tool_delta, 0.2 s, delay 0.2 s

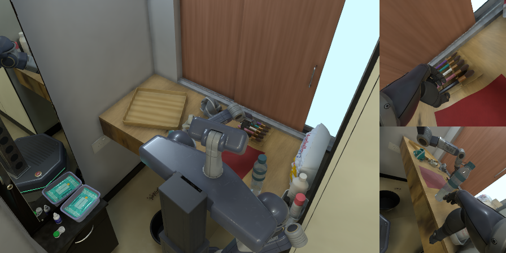R 325 1332 743, -6 95 30, -19 -31 93, 96, tips 15 -12 123, 21 106 124, 4 106 125, -13 107 122, -28 104 102. L 290 1359 1302, 0 100 0, -61 0 -79, 26, tips 15 -26 124, 21 -68 125, 4 -67 125, -12 -68 122, -27 -70 109. Base. Camera 2235, -1 72 70, 100 1 0

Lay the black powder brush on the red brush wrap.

R500500500500500500500 L503482505501500499501t500500500i500500500m500501500r500500500l500500500 B500500500
